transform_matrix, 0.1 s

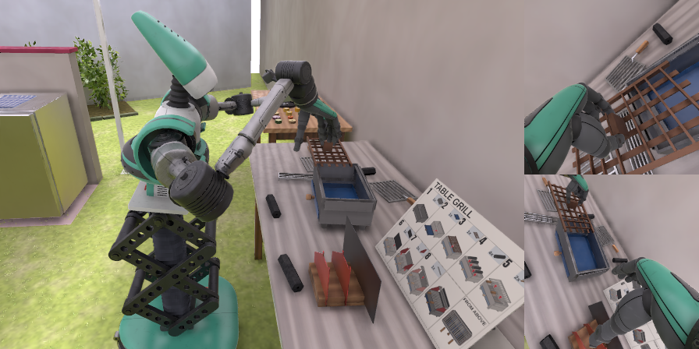R 435 -247 384, 1 0 -100, 82 58 1, 96, tips 15 -12 123, 21 106 124, 4 106 125, -13 107 122, -28 104 102. L 619 183 210, 0 0 -100, -100 9 0, 18, tips 15 -24 124, 15 -70 125, 6 -44 63, -10 -42 56, -22 -41 51. Base. Camera 214 -1066 709, 9 89 -45, 100 -9 2
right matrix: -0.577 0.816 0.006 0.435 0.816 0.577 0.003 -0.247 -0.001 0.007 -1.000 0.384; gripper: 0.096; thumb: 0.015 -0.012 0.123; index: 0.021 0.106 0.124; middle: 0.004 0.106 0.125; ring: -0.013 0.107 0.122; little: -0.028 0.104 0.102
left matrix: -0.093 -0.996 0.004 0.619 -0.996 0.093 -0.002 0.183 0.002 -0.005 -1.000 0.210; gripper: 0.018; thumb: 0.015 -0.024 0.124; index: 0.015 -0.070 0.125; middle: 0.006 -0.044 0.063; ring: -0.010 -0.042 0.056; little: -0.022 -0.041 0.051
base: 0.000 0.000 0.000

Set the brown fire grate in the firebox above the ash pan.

right matrix: -0.576 0.817 0.005 0.433 0.817 0.576 0.002 -0.247 -0.001 0.005 -1.000 0.385
left matrix: -0.102 -0.995 0.004 0.619 -0.995 0.102 -0.002 0.142 0.002 -0.004 -1.000 0.213; gripper: 0.003; thumb: 0.019 -0.062 0.108; index: 0.021 -0.032 0.108; ring: -0.011 -0.042 0.056; little: -0.021 -0.041 0.051
